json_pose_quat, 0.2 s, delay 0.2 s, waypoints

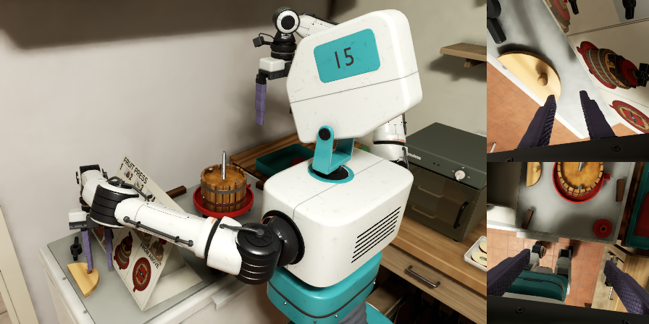R 353 -119 475, 0 0 -100, 0 -100 0, 128. L 525 390 79, -30 15 -94, -46 -89 0, 42. Base. Camera -335 629 861, 65 -59 -47, -66 -75 4
{"right": {"position": [0.353, -0.119, 0.475], "rotation": [0.001, -1.000, 0.000, 0.000], "gripper": 0.128}, "left": {"position": [0.525, 0.390, 0.079], "rotation": [0.040, -0.958, 0.233, 0.164], "gripper": 0.042}, "base": [0.000, 0.000, 0.000]}

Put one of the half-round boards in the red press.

{"left": {"position": [0.529, 0.388, 0.082], "rotation": [0.015, -0.985, 0.116, 0.127]}, "base": [-0.001, 0.000, 0.000]}
